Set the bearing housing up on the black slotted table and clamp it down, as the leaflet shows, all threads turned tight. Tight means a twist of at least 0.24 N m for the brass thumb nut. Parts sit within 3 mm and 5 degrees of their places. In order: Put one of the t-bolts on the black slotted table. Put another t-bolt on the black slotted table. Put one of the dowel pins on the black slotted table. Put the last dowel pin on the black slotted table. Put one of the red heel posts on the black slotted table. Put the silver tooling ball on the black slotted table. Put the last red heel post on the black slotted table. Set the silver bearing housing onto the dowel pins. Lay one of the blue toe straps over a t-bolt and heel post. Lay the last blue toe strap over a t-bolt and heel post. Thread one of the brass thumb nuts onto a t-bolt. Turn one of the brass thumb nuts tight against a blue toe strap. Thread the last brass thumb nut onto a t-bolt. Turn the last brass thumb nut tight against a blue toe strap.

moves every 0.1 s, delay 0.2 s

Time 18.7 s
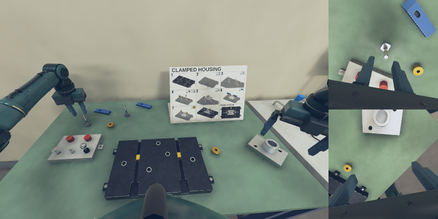C540 R594585307500600500580500440110e632542244 L393605367500600500596500529035e393559292 E497540

L501526503
L500523500
L500517500
L500508500
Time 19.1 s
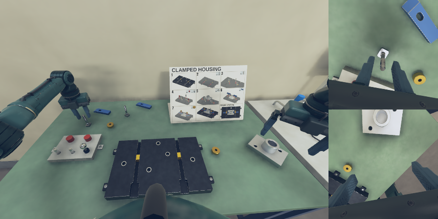C540 R594585307500600500580500440110e632542244 L394614369501600499596500529035e397561295 E497540

hold
hold
L500500500500500500464
hold
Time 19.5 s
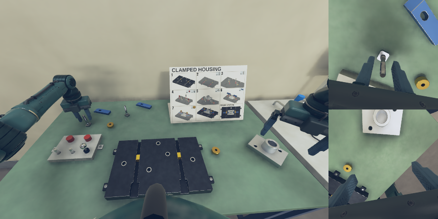C540 R594585307500600500580500440110e632542244 L394617369501600499596500529035e398563294 E497540

hold
hold
hold
hold
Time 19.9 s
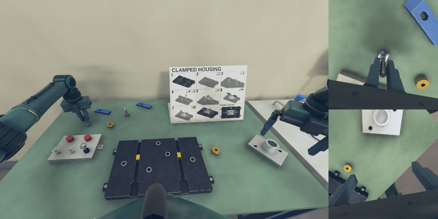C540 R594585307500600500580500440110e632542244 L394617369501600499596500529010e398563294 E497540

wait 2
L501491499
L504482496
L514476486e481497486
L525477476
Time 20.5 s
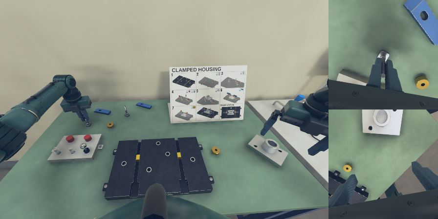C540 R594585307500600500580500440110e632542244 L394616369501600499596500529009e398563294 E497540

L532482468500500500500
L536487464
L538491462
L538492462499499499500
